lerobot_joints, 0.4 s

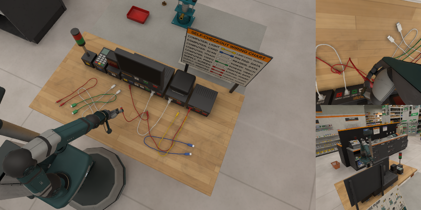R joints -81 11 128 -1 -140, 177 520 973, 52 80 -29, -52 3 -85, 1, tips 17 34 106, 19 54 108, 6 45 62. Torso joints 570. Base. Camera 531 265 2088, -15 31 -94, 90 43 0
{"j1.pos": -80.9, "j2.pos": 10.9, "j3.pos": 127.7, "j4.pos": -0.6, "j5.pos": -139.6, "grip.pos": 1, "thumb_x.pos": 17.3, "thumb_y.pos": 33.9, "thumb_z.pos": 106.4, "index_x.pos": 19.1, "index_y.pos": 54.0, "index_z.pos": 108.2, "middle_x.pos": 6.5, "middle_y.pos": 45.1, "middle_z.pos": 62.2, "t1.pos": 569.6, "forward.pos": 0.0, "left.pos": 0.0, "turn_left.pos": 0.0}

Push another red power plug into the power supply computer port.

{"j1.pos": -82.1, "j2.pos": 18.9, "j3.pos": 116.9, "j4.pos": 19.8, "j5.pos": -141.5, "grip.pos": 0, "thumb_x.pos": 16.4, "thumb_y.pos": 36.9, "thumb_z.pos": 105.4, "index_x.pos": 21.0, "index_y.pos": 44.0, "index_z.pos": 100.2, "middle_x.pos": 6.5, "middle_y.pos": 45.2, "middle_z.pos": 62.1, "t1.pos": 569.6, "forward.pos": 0.1, "left.pos": 0.0, "turn_left.pos": 0.0}
